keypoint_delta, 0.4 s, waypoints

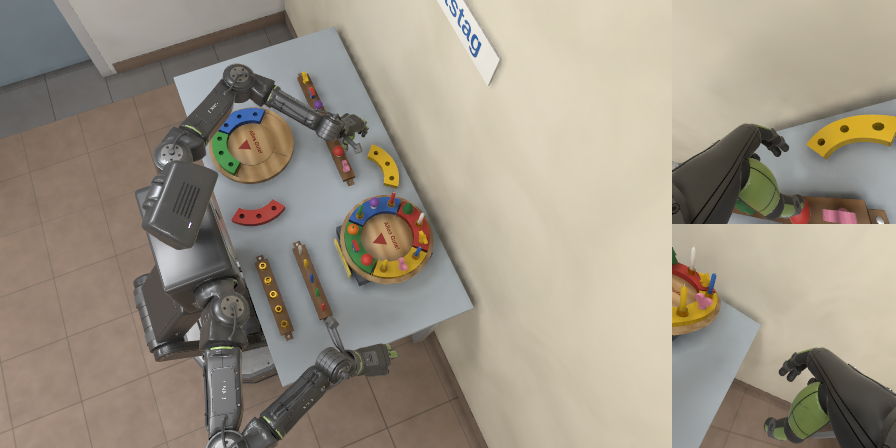R 110 1478 182, 5 100 1, 97 -5 23, 60, tips 15 9 125, 24 84 126, 6 84 125, -10 40 66, -21 39 60. L 71 1598 907, 1 100 1, -67 1 -74, 62, tips 15 -8 124, 24 -85 126, 7 -86 126, -10 -41 66, -21 -39 59. Base. Camera 1712, 1 93 36, 100 -1 0

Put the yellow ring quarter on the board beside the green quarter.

R500500500496500498504500500t500500500i500500500m500501500r500500499l500500500 L606532464488501519520500479t500500500i500500500m500500500l500500499 B500500500
